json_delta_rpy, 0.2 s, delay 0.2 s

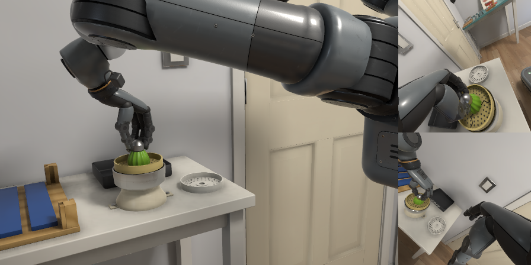R 429 87 314, 0 0 -100, 100 0 0, 96, tips 17 -13 122, 29 106 123, 6 107 125, -18 107 121. L 559 311 137, -2 0 -100, -34 94 1, 18, tips 13 -32 122, 25 -67 125, 6 -65 123, -14 -62 121. Base. Camera -193 646 344, 81 -55 -22, -57 -82 -4

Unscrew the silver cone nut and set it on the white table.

{"left": {"position": {"x": -0.2, "y": -0.1, "z": 0.1}, "rotation": {"roll": 0.2, "pitch": 0.2, "yaw": 16.4}, "grip": 0.03, "thumb": {"thumb_x": 0.1, "thumb_y": 2.4, "thumb_z": 2.2}, "index": {"index_x": 0.0, "index_y": -2.0, "index_z": 1.0}, "middle": {"middle_x": 0.0, "middle_y": -2.2, "middle_z": 1.5}}}
